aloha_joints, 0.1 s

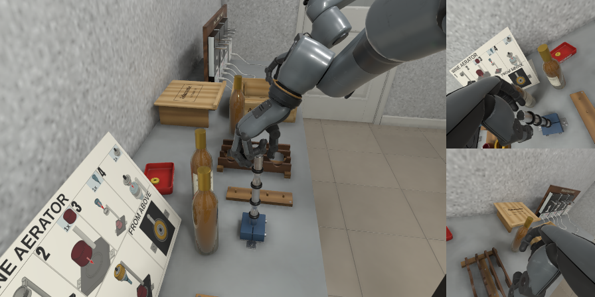R joints 80 124 -99 133 -128 58 -68, 412 -425 266, 23 12 -96, 44 -90 -1, 23, tips 17 19 108, 26 74 109, 6 44 75, -13 40 66. L joints 105 23 -105 104 72 -67 118, 501 -116 236, -17 -2 -99, -97 -16 17, 38, tips 17 -20 124, 26 -74 124, 6 -74 125, -13 -41 66. Torso joints 791. Camera 586 443 616, -1 -84 -54, -100 1 1
[1.839, 0.404, -1.840, 1.817, 1.250, -1.170, 2.065, 0.39, 0.017, -0.020, 0.124, 0.026, -0.074, 0.124, 0.006, -0.074, 0.125, -0.013, -0.041, 0.066, 1.390, 2.161, -1.726, 2.324, -2.229, 1.008, -1.182, 0.24, 0.017, 0.019, 0.108, 0.026, 0.074, 0.109, 0.006, 0.044, 0.075, -0.013, 0.040, 0.066, 0.791]

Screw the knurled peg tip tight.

[1.863, 0.432, -1.806, 1.836, 1.285, -1.193, 2.041, 0.39, 0.017, -0.020, 0.124, 0.026, -0.074, 0.124, 0.006, -0.074, 0.125, -0.013, -0.041, 0.066, 1.389, 2.162, -1.726, 2.325, -2.229, 1.008, -1.182, 0.24, 0.017, 0.019, 0.108, 0.026, 0.073, 0.109, 0.006, 0.044, 0.075, -0.013, 0.040, 0.066, 0.791]
